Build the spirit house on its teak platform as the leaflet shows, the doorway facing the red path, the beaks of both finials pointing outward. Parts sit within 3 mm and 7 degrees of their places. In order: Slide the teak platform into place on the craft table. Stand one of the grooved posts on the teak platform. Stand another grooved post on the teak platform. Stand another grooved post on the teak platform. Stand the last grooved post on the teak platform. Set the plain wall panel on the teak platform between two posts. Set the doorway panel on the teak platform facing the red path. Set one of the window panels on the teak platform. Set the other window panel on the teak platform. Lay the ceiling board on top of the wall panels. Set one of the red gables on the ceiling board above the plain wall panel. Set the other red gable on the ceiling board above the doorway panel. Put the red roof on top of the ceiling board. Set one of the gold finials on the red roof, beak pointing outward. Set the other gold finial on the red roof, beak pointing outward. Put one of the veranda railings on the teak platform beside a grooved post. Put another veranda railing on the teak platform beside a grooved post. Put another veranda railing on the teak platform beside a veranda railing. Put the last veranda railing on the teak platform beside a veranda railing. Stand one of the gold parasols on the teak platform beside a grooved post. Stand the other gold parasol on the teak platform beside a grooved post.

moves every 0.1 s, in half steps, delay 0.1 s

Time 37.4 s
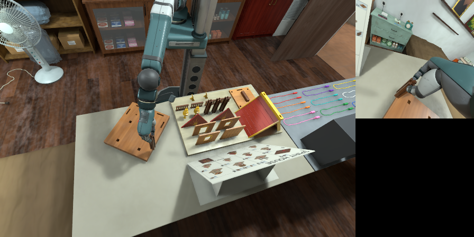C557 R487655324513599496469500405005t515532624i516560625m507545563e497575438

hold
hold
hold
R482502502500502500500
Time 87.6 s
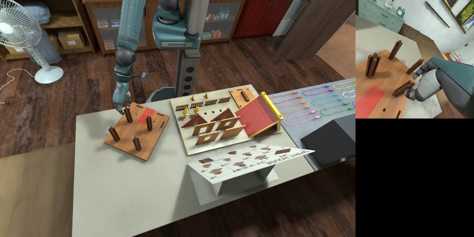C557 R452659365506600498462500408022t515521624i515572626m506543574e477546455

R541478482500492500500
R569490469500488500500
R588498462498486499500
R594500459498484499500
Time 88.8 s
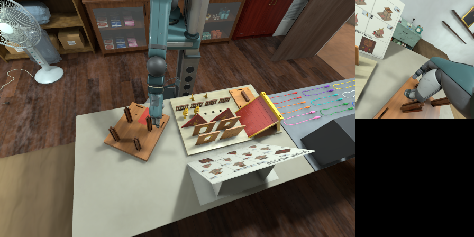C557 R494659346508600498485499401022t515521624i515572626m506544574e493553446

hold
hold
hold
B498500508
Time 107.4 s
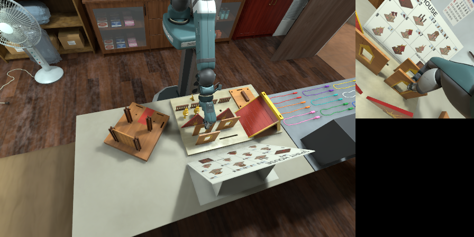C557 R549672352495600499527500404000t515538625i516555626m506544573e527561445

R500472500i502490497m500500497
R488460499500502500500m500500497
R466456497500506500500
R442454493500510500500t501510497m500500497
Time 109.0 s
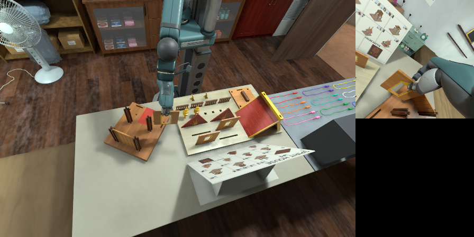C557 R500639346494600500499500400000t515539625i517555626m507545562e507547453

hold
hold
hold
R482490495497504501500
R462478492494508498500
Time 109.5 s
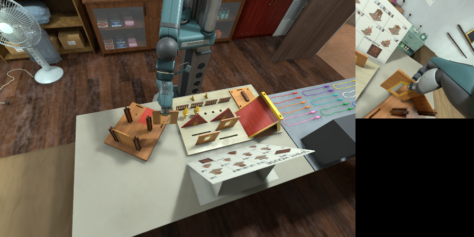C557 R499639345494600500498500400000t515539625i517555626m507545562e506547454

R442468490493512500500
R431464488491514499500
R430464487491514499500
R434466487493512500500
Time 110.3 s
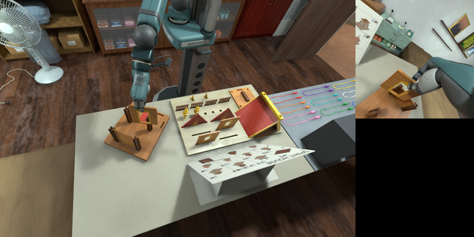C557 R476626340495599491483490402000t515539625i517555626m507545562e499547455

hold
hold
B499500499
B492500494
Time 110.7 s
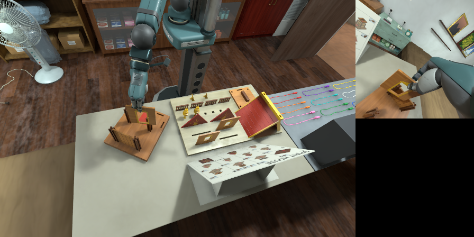C557 R476626341494599491483490402000t515539625i517555626m507545562e499547455

B480500484
Rt503510497 B466501472
R503496502 B454502463
R501498503 B446502457
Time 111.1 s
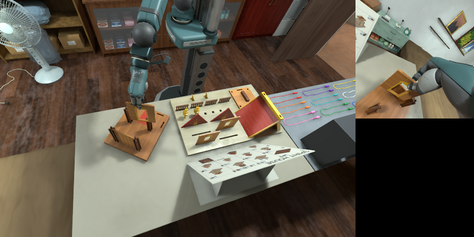C557 R475626347494599491477490403000t516539625i517555626m507545562e506547462

B441502455
B441502454
B444502455
R497500501 B451502460
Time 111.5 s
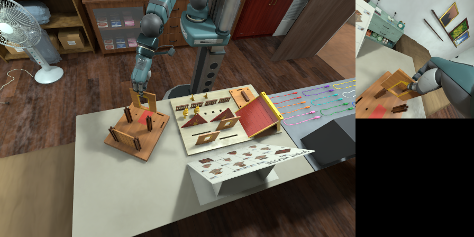C557 R476626363493599492463490407000t516539625i517555626m507545562e523547472

B461501468
B474501480
R498500499 B488501491
R498502499
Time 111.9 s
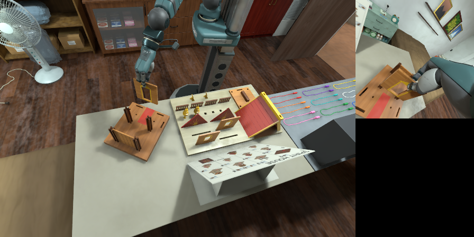C557 R477626373492599493456490411000t516539625i517555626m507545562e531546477

hold
R500500500
hold
hold
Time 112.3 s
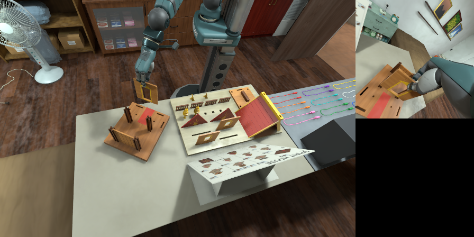C557 R477626373492599493456490411000t516539625i517555626m507545562e531546476

hold
hold
hold
R489504488 B500500500
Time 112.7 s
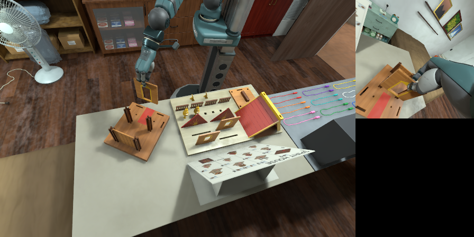C557 R477626372492599493456490411000t516539625i517555626m507545562e531546476

R474510473502500501500
R462518463
R458520458501500503500
R462518460
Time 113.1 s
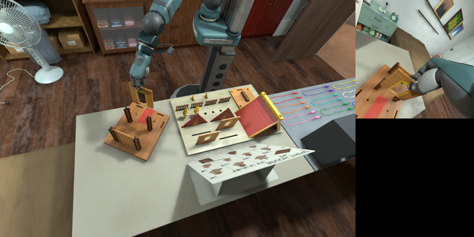C557 R470630365491599494456491411000t516539625i517555626m507545562e526557470

R467518466501500503500
R480518480
R492518494
R499510502
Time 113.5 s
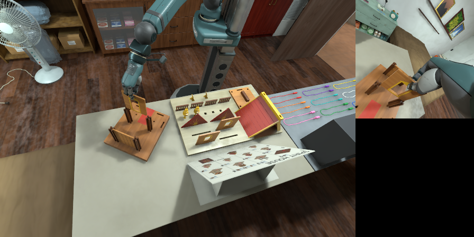C557 R465634360490599495456491410000t516539625i517555626m507545562e523566466

R500504500
R500502500
R500502500500500500500
hold
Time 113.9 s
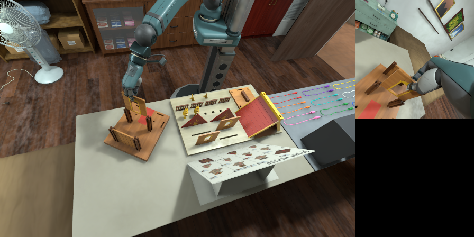C557 R465635360490599495456491411000t516539625i517555626m507545562e523567466

hold
R503502499
R504506498502498501500
R503510499
R500512500
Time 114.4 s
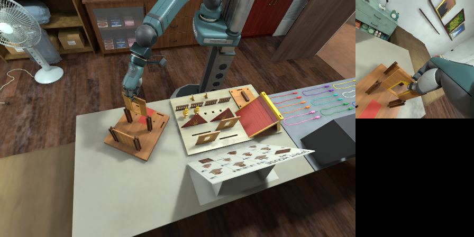C557 R466637360490599495457491410000t516539625i517555626m507545562e523567465

R500512500
R502510501
R502508501
hold
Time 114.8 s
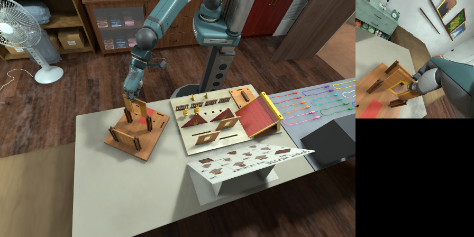C557 R466639360490599495457491410000t516539625i517555626m507545562e523568465

hold
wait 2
R500516500
R498532499
R497540501
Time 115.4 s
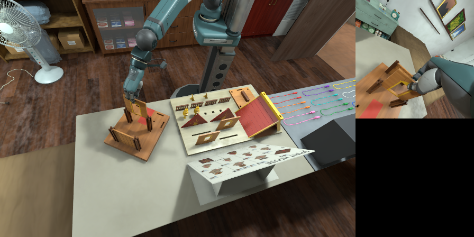C557 R466642360490599495457491410000t516539625i517555626m507545562e523570464

R499542502
R499544502
R500548500
R500552500t502509497i501489496
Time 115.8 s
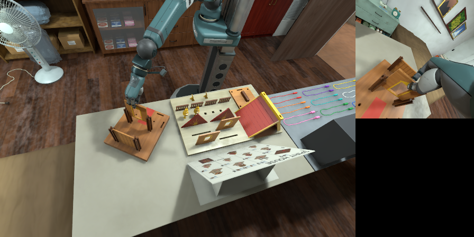C557 R465652360490599495457491410000t516539625i517555626m507545562e522574463

R499554502
R499548502
R500540500
R500530500
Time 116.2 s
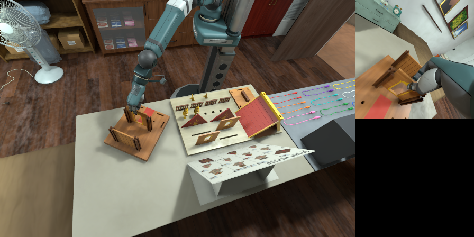C557 R465663360490599495457491410000t516539625i516555626m507545562e521580461

R502522501
R500510500
R500504500
hold
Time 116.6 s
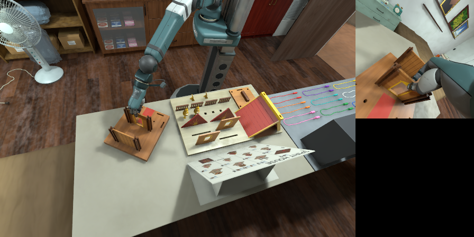C557 R465666360490599495457491410000t516539625i516555626m507545562e520582461

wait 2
Rt501505499i501495499
Rt500501500i500499500
Rt500498500i500502500
R499502502t500496499i499504499
Rt500490499i499511499m500500502
Rt500489499i499511499m500497504
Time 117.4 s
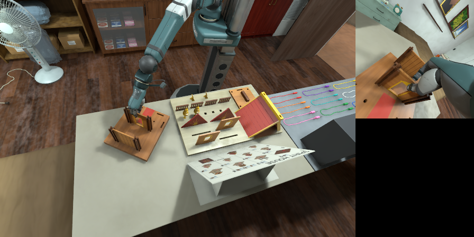C557 R465666360490599495457491410006t515532624i516562625m507545563e520582461

Rt500493500i499507500m500500505
Rt500498500m500498505
R500490500i500499500m500500507
R500474500
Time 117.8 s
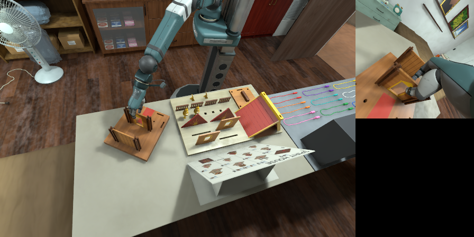C557 R465665360490599495457491410012t515527624i515566625m507543569e520581461

R503466502501496503500m500501504
R507466504504490508500
R512474508506484513500m499500502
R515482510506478516500
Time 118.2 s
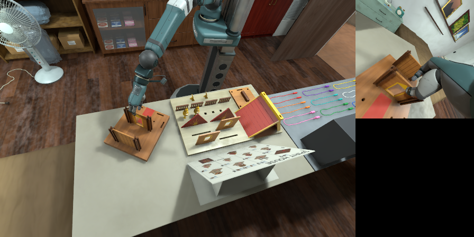C557 R467658361483599497466491406012t515528624i515566625m506543574e522575462

R516490513507476519500
R516494513508476520500
R518492512508476520500
R518492512507476522500
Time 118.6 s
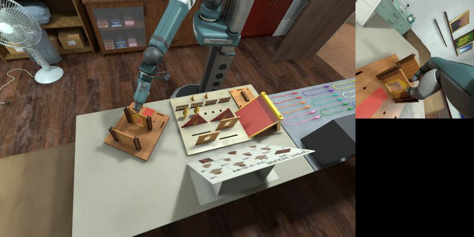C557 R470656364469595498486493401012t515528624i515566625m506543574e524569464

R518492512507476522500
R517492511508476520500
R516494513508476520500
R516494513507476522500
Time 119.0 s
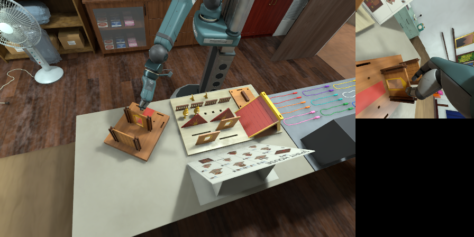C557 R473655367454589496505498400012t515528624i515566625m506543574e527563465

R512496511506482516500
R507496504503492507500
hold
hold
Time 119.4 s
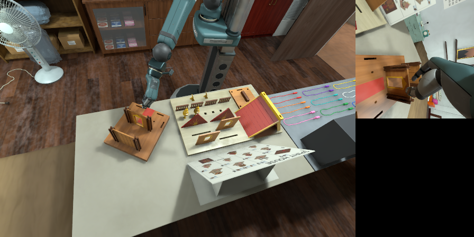C557 R474654367450586494511500401012t515528624i515566625m506543574e528561466

hold
B496500504
B486500514
B472499528
R510498499 B458498542
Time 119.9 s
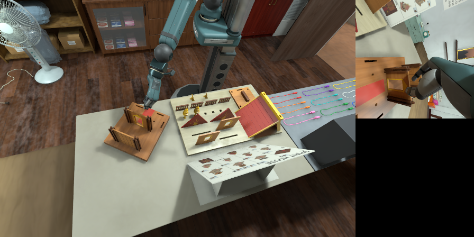C557 R481655365451587493514500401012t515528624i515566625m506543574e537561464

B448498551
B443497554
B443497556
B448497551
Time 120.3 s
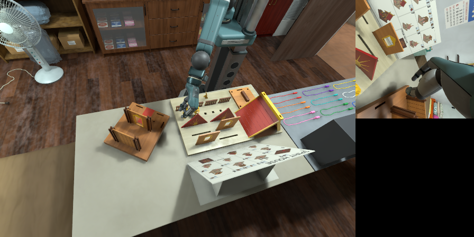C557 R533654355452587485529500404012t515528624i515566625m506543574e573561462

B456498542
B467499531
R496500499 B481499518
R496500499 B491500504
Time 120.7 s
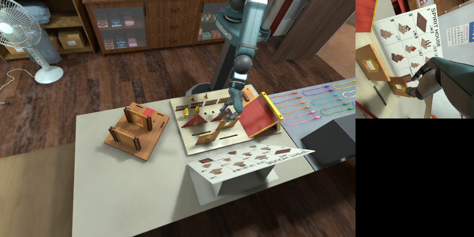C557 R572654354454586480540500409012t515528624i515566625m506543574e595561464

B487500493
B474500485
B459500480
B449501475
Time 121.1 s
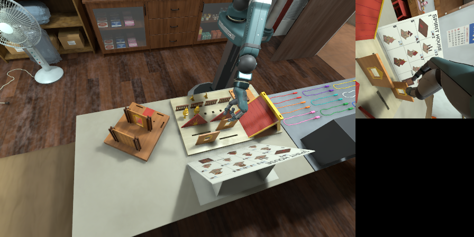C557 R575654357454587481538500408012t515528624i515566625m506543574e602561468

R499498502 B443501471
R494500501 B443501472
B448501474
B457501478
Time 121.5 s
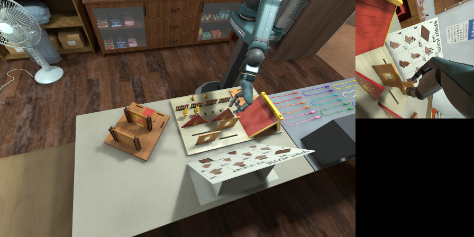C557 R584654371452586485530500404012t515528624i515566625m506543574e619561478

B470500485
R498502499 B484500493
hold
hold
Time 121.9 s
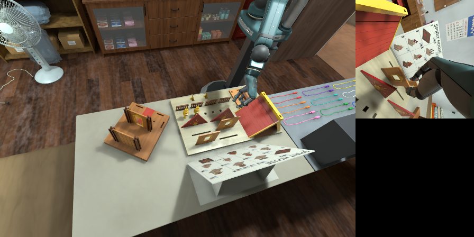C557 R587654376452586487527500404012t515528624i515566625m506543574e625561481

hold
hold
hold
hold
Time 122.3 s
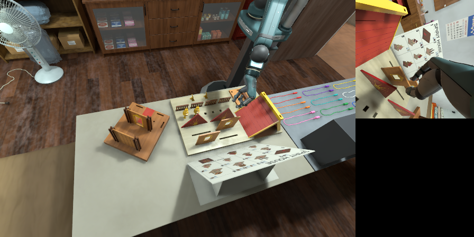C557 R587654375452587487527500404012t515528624i515566625m506543574e625561481

hold
R497514483
R493528464
R488542449
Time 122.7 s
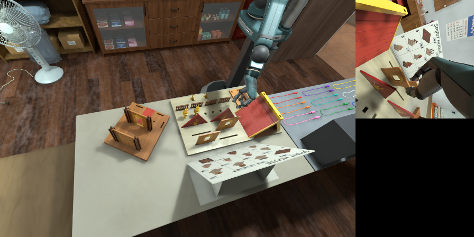C557 R587656373452587487527500404012t515528624i515566625m506543574e624566479

R487546443
R492546458
R496542478
R498536492
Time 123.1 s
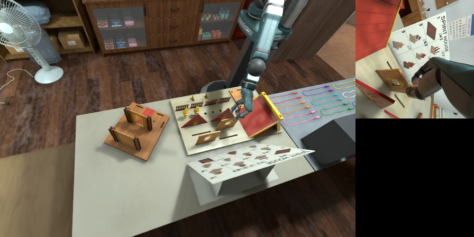C557 R584666363452587487527500404012t515528624i515566625m506543574e623582473

R501530498
R500518500500500500500
R500508500
hold
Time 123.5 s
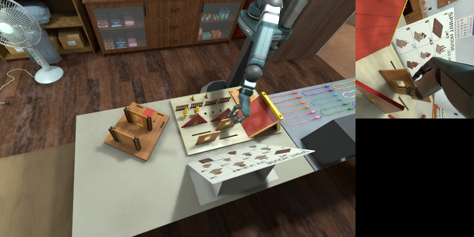C557 R584671362452587487527500404012t515528624i515566625m506543574e622586472

hold
hold
Rt500504500i500496500
R497500501
Rt500504500i500496500
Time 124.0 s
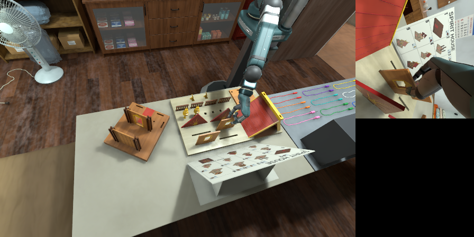C557 R584672362452587487527500404008t515530624i515563625m506543574e622586472

R499500502t500504500i501495500
hold
Rt499504500i500495500
Rt500504500i500495500
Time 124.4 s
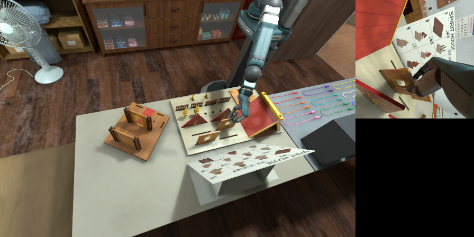C557 R584672362452587487527500404000t515535624i516557626m506543574e622586472

Rt500504500i500495500
Rt500504500i501495500
R500496500t500501499i500498499
R500480500t501505498i501494497m501500498
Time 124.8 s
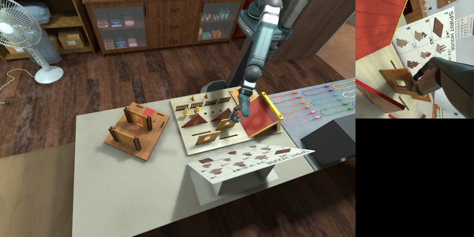C557 R584671362452587487527500404000t515537625i516555626m506543574e622586472

R500462500t501508497i501492496m501500497
R499442502i501493498
R501428503m500500497
R503412502t500507498m500500497
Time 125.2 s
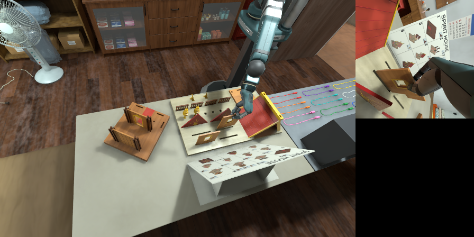C557 R584657362452587487527500404000t515537624i516554626m507543571e623578474

R509398501500498500500m500500497
R531400504500496500500i501493497m500500497
R556412506500492500500
R578430509500490500500m500500497
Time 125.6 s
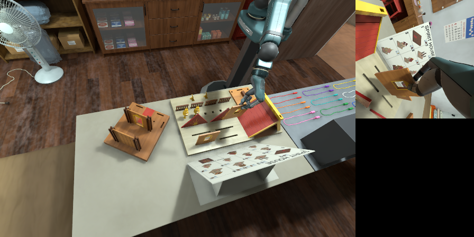C557 R591639363452587485530500405000t515537624i516554625m507543568e627565479

R592446510500488500500
R597454509500486500500m500500497
R599456510501486498500
R600454512501486498500
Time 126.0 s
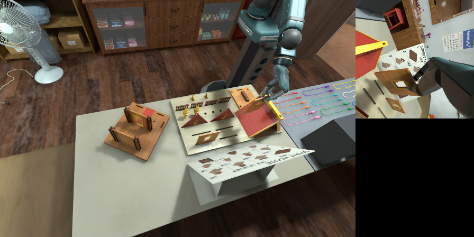C557 R614627365455587479541499409000t515537624i516554625m507543564e636553484

R600456512501486498500t501506498m500501498
R597460509500486500500
R588468508500486500500
R563486506500490500500
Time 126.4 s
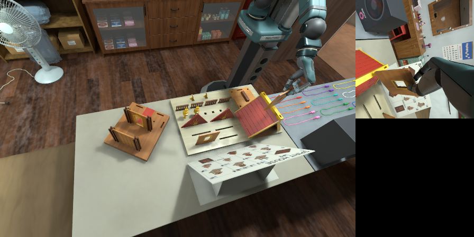C557 R634619367457586474550499413000t515537624i516554625m507544563e643547488

R538506504501494498500
R519510501
hold
R502500501
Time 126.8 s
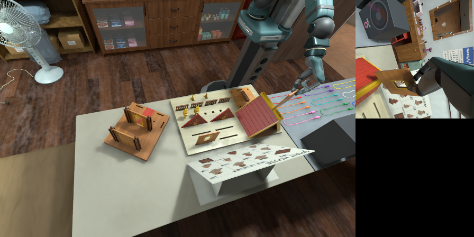C557 R637620367458587474551500414000t515537624i516554625m507544563e645547488

hold
hold
hold
hold
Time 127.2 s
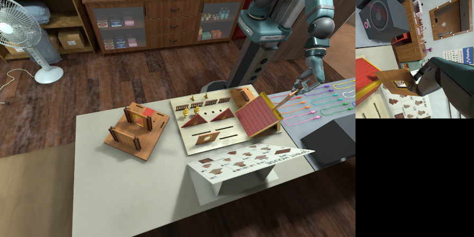C557 R637620367458587474551500414000t515537624i516554625m507544563e645547488

R497500501
hold
hold
hold
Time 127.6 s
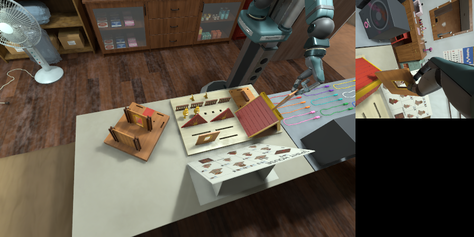C557 R637621367457587474551500414000t515537624i516554625m507544563e645547488

B503500498
B511500493
R497500501500500500500 B522500487
B534499482
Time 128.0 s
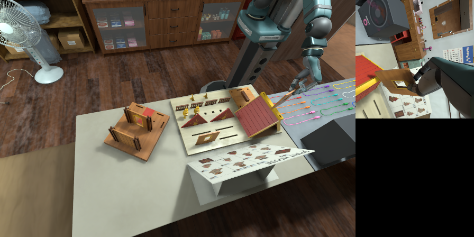C557 R625620367456587476549500413000t515537624i516554625m507544563e639547487

B544499476
B552499472
R499498502 B558499468
R497498501 B562498464
